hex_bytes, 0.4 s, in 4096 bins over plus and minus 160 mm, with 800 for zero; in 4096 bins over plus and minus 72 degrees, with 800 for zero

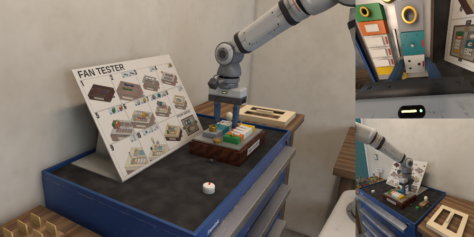R 157 327 973, 0 100 0, -84 0 55, 50. Camera 389, 0 30 95, 100 -1 0

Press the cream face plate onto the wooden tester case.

8008027C980080080082B
